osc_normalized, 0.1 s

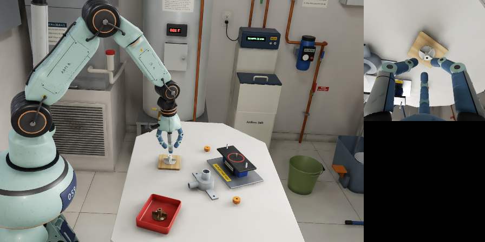R 422 210 83, 8 4 -100, -10 99 3, 31, tips 0 -24 146, 20 12 147, -21 12 147. Base. Camera 474 -980 807, -1 89 -45, 100 4 5

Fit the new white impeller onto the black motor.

[0.000, 0.003, 0.000, 0.001, 0.006, 0.010, 0.56, 0.000, 0.000, 0.000, 0.000, 0.000, 0.000, 0.000, 0.000, 0.000, 0.000, 0.000, 0.000]
